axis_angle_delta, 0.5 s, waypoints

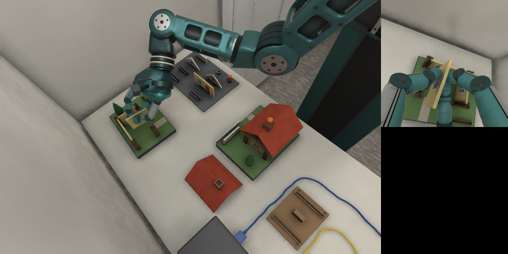R 499 -273 955, 73 -5 -68, -7 -100 0, 0, tips 0 -12 152, 5 3 152, -6 3 152. Base. Camera 493 116 1464, -17 -46 -87, -83 55 -13

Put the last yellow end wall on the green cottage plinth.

position: 1.8 1.5 -1.8; rotation: 0.06 0.07 1.00 7.9; gripper: 0.7; thumb: 0.0 1.5 -0.8; index: -1.9 -1.1 -1.4; middle: 1.8 -1.1 -1.4
base: 0.0 0.0 0.0
